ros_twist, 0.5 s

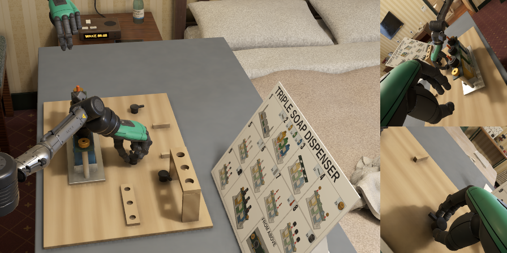R 620 -50 34, 9 2 -100, 94 34 9, 19, tips 15 29 124, 24 62 125, 7 64 126, -10 43 56, -22 42 51. L 472 281 202, 13 -27 -96, -16 94 -28, 20, tips 15 -29 125, 24 -64 125, 6 -64 126, -10 -40 66, -21 -39 59. Base. Camera 483 -1174 902, 20 80 -56, 98 -22 4

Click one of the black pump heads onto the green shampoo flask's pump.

right_twist: {linear: {x: 0.000, y: 0.000, z: -0.004}, angular: {x: 0.00, y: 0.00, z: 0.00}}
right_gripper: {position: 0.004}
right_thumb: {thumb_x: -0.002, thumb_y: -0.023, thumb_z: 0.006}
right_index: {index_x: 0.002, index_y: 0.010, index_z: 0.003}
right_middle: {middle_x: 0.001, middle_y: 0.014, middle_z: 0.006}
right_ring: {ring_x: 0.000, ring_y: 0.000, ring_z: 0.000}
right_little: {little_x: 0.000, little_y: 0.000, little_z: 0.000}
left_twist: {linear: {x: 0.000, y: 0.000, z: 0.000}, angular: {x: 0.00, y: 0.00, z: 0.00}}
left_gripper: {position: 0.020}
left_thumb: {thumb_x: 0.000, thumb_y: 0.000, thumb_z: 0.000}
left_index: {index_x: 0.000, index_y: 0.000, index_z: 0.000}
left_middle: {middle_x: 0.000, middle_y: 0.000, middle_z: 0.000}
left_ring: {ring_x: 0.000, ring_y: 0.000, ring_z: 0.000}
left_little: {little_x: 0.000, little_y: 0.000, little_z: 0.000}
cmd_vel: {linear: {x: 0.000, y: 0.000}, angular: {z: 0.000}}
